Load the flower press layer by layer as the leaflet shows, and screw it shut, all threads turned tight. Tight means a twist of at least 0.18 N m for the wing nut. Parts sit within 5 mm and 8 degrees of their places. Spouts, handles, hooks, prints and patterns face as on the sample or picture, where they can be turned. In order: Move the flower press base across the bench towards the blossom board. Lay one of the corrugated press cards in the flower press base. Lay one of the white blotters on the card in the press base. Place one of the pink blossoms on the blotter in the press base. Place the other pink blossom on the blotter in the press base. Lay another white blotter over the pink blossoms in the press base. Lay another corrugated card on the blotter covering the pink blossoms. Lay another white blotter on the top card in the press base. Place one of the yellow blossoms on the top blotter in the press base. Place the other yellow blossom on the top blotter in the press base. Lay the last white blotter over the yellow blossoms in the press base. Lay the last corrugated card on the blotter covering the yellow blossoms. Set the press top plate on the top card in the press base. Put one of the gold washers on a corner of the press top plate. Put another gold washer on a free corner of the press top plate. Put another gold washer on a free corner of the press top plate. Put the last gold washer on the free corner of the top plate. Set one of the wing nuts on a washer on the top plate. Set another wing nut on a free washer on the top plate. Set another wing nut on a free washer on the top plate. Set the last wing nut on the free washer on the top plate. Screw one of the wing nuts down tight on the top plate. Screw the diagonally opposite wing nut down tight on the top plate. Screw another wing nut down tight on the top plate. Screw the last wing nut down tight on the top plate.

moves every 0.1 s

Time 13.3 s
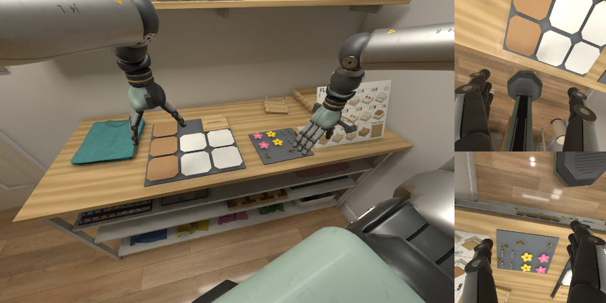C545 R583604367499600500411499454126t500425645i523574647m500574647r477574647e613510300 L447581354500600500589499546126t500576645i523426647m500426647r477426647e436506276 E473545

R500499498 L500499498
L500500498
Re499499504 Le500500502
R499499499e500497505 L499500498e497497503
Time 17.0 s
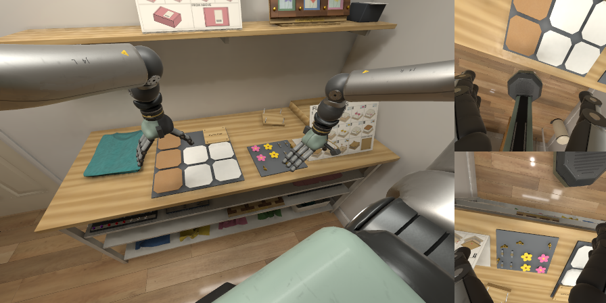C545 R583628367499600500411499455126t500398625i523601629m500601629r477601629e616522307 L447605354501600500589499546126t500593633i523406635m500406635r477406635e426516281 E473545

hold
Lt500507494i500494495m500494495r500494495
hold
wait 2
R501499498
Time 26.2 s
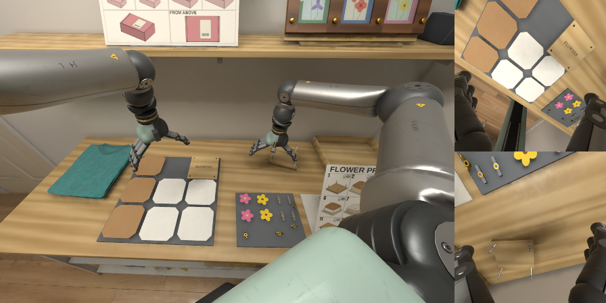C545 R554641383500600500405500531126t500402629i523596633m500596633r477596633e600547330 L442607351500600500580500560126t500595632i523407634m500407634r477407634e422517280 E473545

R515505515500501500500i500495502m500495502r500495502 L462517483500471500500t500488509i500511507m500511507r500511507
R517505516t500506504i500498501m500498501r500498501 L455520480500466500500t500489508i500510507m500510507r500510507
R518507517t500502502 L453520479500463500500t500491506i500504503m500504503r500504503
R519508518t500501501i500499501m500499501r500499501 L451521479500462500500t500496503i500505503m500505503r500505503
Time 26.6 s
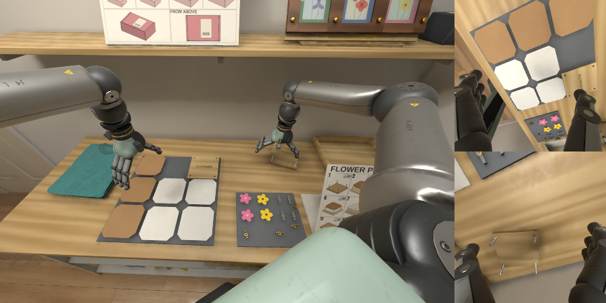C545 R562644391499600500405500532126t500407633i523593634m500593634r477593634e599547331 L423616343501600500539499592126t500583640i523416641m500416641r477416641e404523274 E473545

R520507518 L451522479500462500500t500499501i500502501m500502501r500502501
R520507519500501500500 L452521478500462500500t500491504i500506503m500506503r500506503e471511483
R519507519i500499500m500499500r500499500 L452520479500462500500t500498501i500502501m500502501r500502501e475508482
R519506518 L453519480500462500500t500494503i500502501m500502501r500502501
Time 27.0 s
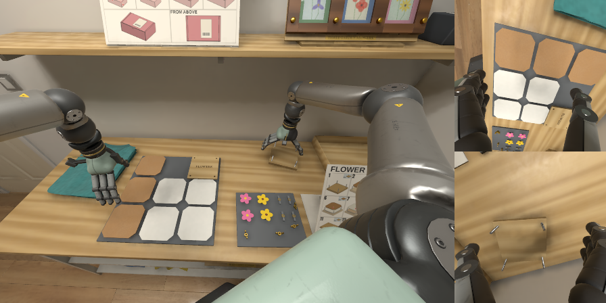C545 R571648400499600499406500533126t500407633i523591635m500591635r477591635e595549334 L401626335501600500482500598126t500579642i523421643m500421643r477421643e390529265 E473545

R519507517 L451520478500462500500t500487505i500506502m500506502r500506502
R517506516 L450518479500462501500t500502499i500499499m500499499r500499499
R514505513501501500500 L452517479500463500500t500497501i500501501m500501501r500501501
R512504512 L451517479500462500500t500504499i500501502m500501502r500501502
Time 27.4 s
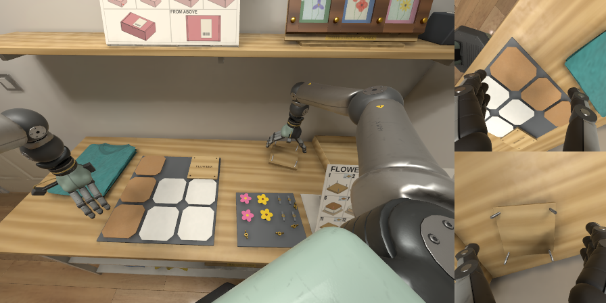C545 R579651407499600500406499534126t500407633i523591635m500591635r477591635e590552337 L380634326501600501430500572126t500575644i523422644m500422644r477422644e378537256 E473545

R510503509 L452517479500463500500t500506497i500499500m500499500r500499500
R508501507 L451516479500463500500t500506497
R506501503 L450516478500462500500t500504498i500498499m500498499r500498499
L451515479500462500500
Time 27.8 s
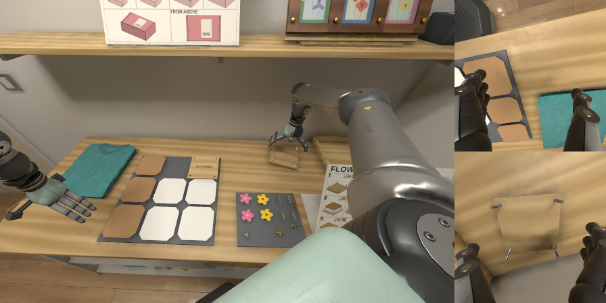C545 R582652410499600500406499534126t500407633i523591635m500591635r477591635e585554339 L358642317501600501402501521126t500581642i523421644m500421644r477421644e372544248 E473545

L450515478499462501500
L452514479499463501500
L453514480500464500500
L460512483501469500500
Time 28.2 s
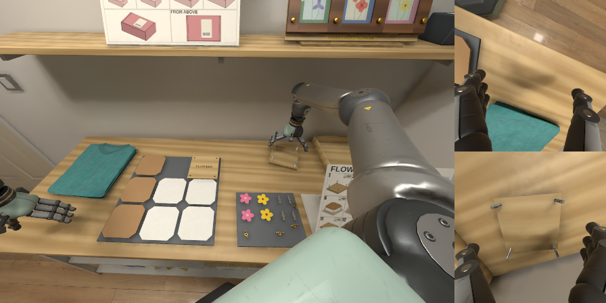C545 R582652410499600500406499534126t500407633i523591635m500591635r477591635e585554339 L337648309501600500406501466126t500581642i523420644m500420644r477420644e371552247 E473545

L468509486500475501500
L478505490500483501500
L489502494500491501500
L496500496500496500500
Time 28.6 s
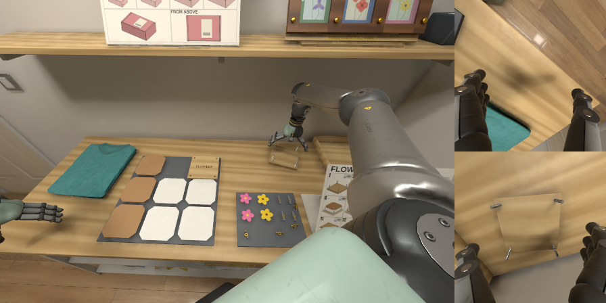C545 R582652410499600500406499534126t500407633i523591635m500591635r477591635e586554339 L328651305501600500416501446126t500581642i523420644m500420644r477420644e372557249 E473545

L500500498
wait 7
R500499498
hold
hold
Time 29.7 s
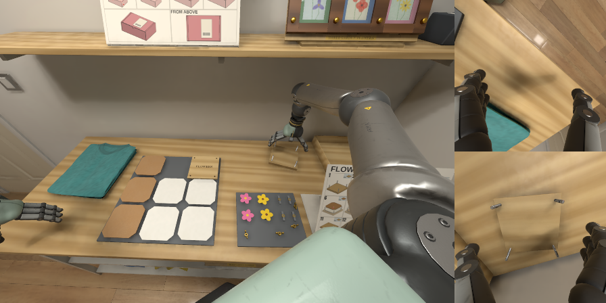C545 R582652410499600500406499534126t500407633i523591635m500591635r477591635e585554339 L328651305501600500416501446126t500581642i523420644m500420644r477420644e373557250 E473545

R500507499
R500516500499501500500
R500522500
R500524500
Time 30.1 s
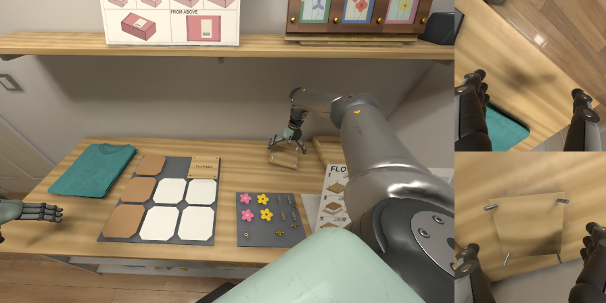C545 R582658411499600499406500534126t500407633i523591635m500591635r477591635e581559341 L328651305501600500416501446126t500581642i523420644m500420644r477420644e373557250 E473545

R500522500
R500516499
R500514498
R500512497
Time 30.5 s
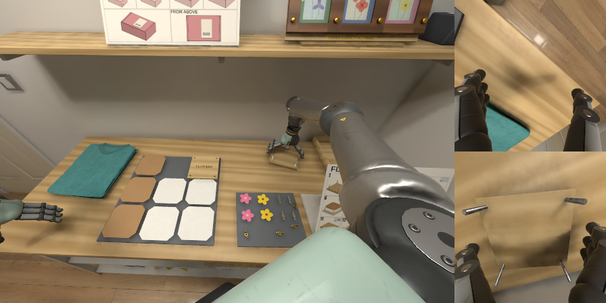C545 R582667411499600499406500534126t500407633i523591635m500591635r477591635e577565342 L328651305501600500416501446126t500581642i523420644m500420644r477420644e373557250 E473545

R500512498
R500510498
R499506498
hold
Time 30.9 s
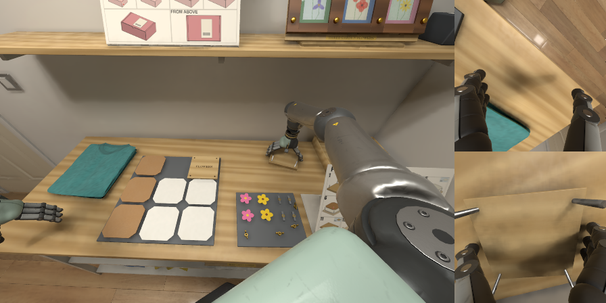C545 R582672411500600499406500534126t500407633i523591635m500591635r477591635e575568342 L328651305501600500416501446126t500581642i523420644m500420644r477420644e373557250 E473545

hold
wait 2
Rt500503502i500499501m500499501r500499501
Rt500506504i500496503m500496503r500496503
Rt500506504
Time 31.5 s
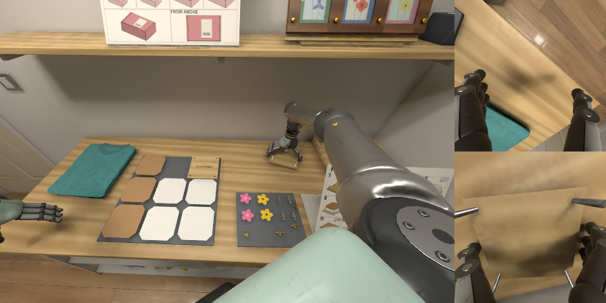C545 R582672411500600500406500534126t500410636i523589637m500589637r477589637e575568342 L328651305501600500416501446126t500581642i523420644m500420644r477420644e373557250 E473545

Rt500505503i500496503m500496503r500496503
Rt500504503i500496503m500496503r500496503
Ri500496503m500496503r500496503
Rt500497499i500496503m500496503r500496503
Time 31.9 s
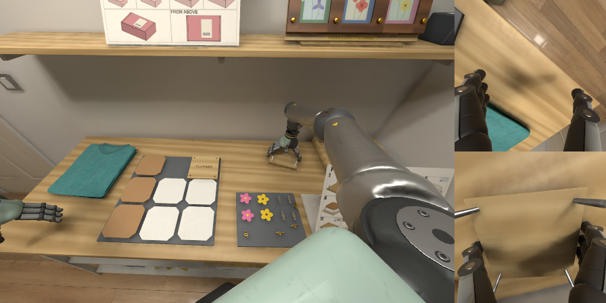C545 R582672411500600500406500534126t500413638i523585640m500585640r477585640e575568342 L328651305501600500416501446126t500581642i523420644m500420644r477420644e373557250 E473545

Rt500497498i500496503m500496503r500496503
Ri500496503m500496503r500496503
Ri500495503m500495503r500495503
Ri500494503m500494503r500499500
Rt500502501i500499501m500499501r500498501
Rt500509505i500497501m500496501r500496502
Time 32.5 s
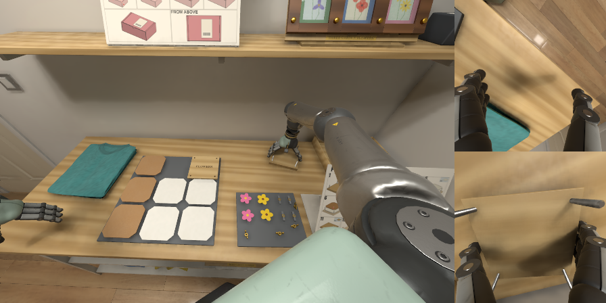C545 R582672411499600500406499534126t500410636i523580644m500580643r477581643e575568342 L328651305501600500416501446126t500581642i523420644m500420644r477420644e373557250 E473545

Rt500516508i500493503m500492503r500491504
R500498497t500520509i500489504m500489504r500489504
R499491497r500489504
R496484495
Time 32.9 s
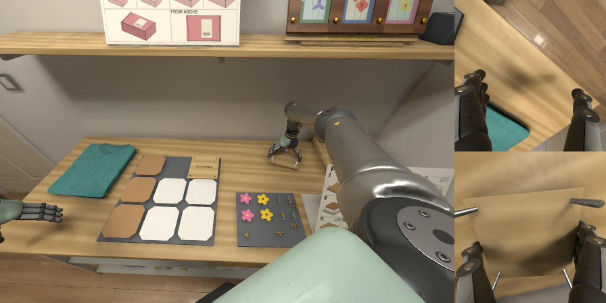C545 R582671411500600499406500534126t500413638i523578644m500579644r477579644e576567341 L328651305501600500416501446126t500581642i523420644m500420644r477420644e373557250 E473545

R484479488500498500500
R470479479500495500500
R460485474501493500500e520481494
R456493472501493500500
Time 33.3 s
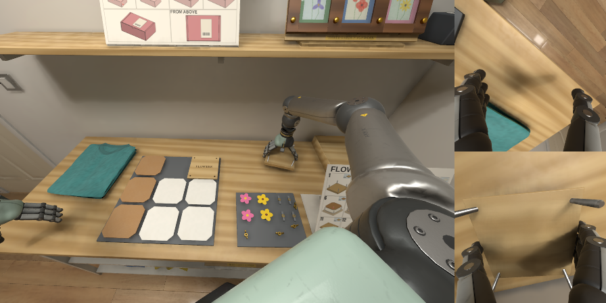C545 R571664404500600500404500529126t500413638i523578644m500579644r477579644e587559338 L328651305501600500416501446126t500581642i523420644m500420644r477420644e372557250 E473545

R452497471500493500500
R452498471500494500500
R454498471500494500500
R454498470499493500500
